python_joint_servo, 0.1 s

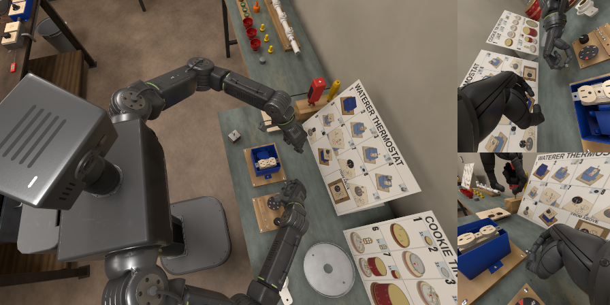R joints 39 29 -64 86 66 -33 27, 511 21 65, -21 58 -78, 91 40 5, 0, tips 15 32 90, 16 43 91, 6 38 54, -8 36 49, -17 34 45. L joints 54 45 -63 97 70 -56 -18, 552 138 151, 11 6 -99, -50 87 0, 10, tips 15 -24 90, 15 -55 92, 5 -36 62, -8 -34 55, -18 -33 50. Torso joints 841. Base. Camera 289 -184 953, 3 40 -92, 98 -20 -6
right.servo_j([0.684, 0.500, -1.116, 1.506, 1.149, -0.570, 0.473])
right.gripper.move(0.000)
right.move_thumb(0.015, 0.032, 0.090)
right.move_index(0.016, 0.043, 0.091)
right.move_middle(0.006, 0.038, 0.054)
right.move_ring(-0.008, 0.036, 0.049)
right.move_little(-0.017, 0.034, 0.045)
left.servo_j([0.949, 0.780, -1.097, 1.694, 1.213, -0.969, -0.311])
left.gripper.move(0.010)
left.move_thumb(0.015, -0.024, 0.090)
left.move_index(0.015, -0.055, 0.092)
left.move_middle(0.005, -0.036, 0.062)
left.move_ring(-0.008, -0.034, 0.055)
left.move_little(-0.018, -0.033, 0.050)
torso.move(0.841)
base.move(0.000, 0.000, 0.000)

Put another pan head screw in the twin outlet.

right.servo_j([0.668, 0.492, -1.074, 1.423, 1.548, -0.546, 0.119])
right.move_thumb(0.015, 0.035, 0.089)
right.move_index(0.017, 0.040, 0.089)
right.move_ring(-0.008, 0.036, 0.048)
left.gripper.move(0.009)
left.move_thumb(0.015, -0.023, 0.091)
left.move_middle(0.005, -0.036, 0.061)
left.move_ring(-0.008, -0.033, 0.054)
left.move_little(-0.018, -0.033, 0.049)
